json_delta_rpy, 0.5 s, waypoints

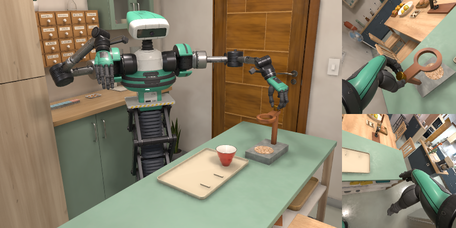R 464 -245 397, 0 0 -100, 100 0 0, 96, tips 15 -12 123, 21 106 124, 4 106 125, -13 107 122, -28 104 102. L 522 525 232, -1 1 -100, -93 -38 1, 22, tips 16 -28 124, 24 -65 125, 6 -65 125, -10 -40 61, -21 -40 55. Base. Camera 1775 -295 674, -92 22 -31, 24 97 -3

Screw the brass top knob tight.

{"right": {"position": {"x": 0.9, "y": -0.1, "z": 0.6}, "rotation": {"roll": 0.1, "pitch": 0.1, "yaw": 0.0}}, "left": {"position": {"x": 1.2, "y": 0.7, "z": 0.4}, "rotation": {"roll": -0.1, "pitch": -0.5, "yaw": -54.6}, "grip": 0.07, "thumb": {"thumb_x": -0.5, "thumb_y": -18.9, "thumb_z": -5.7}, "index": {"index_x": -1.3, "index_y": 9.2, "index_z": -2.6}, "middle": {"middle_x": -0.2, "middle_y": 9.3, "middle_z": -3.2}, "ring": {"ring_x": -0.5, "ring_y": -0.5, "ring_z": -3.7}, "little": {"little_x": -0.2, "little_y": -0.6, "little_z": -3.0}}, "base": {"forward": -0.4, "left": -0.3, "turn_left": 0.0}}
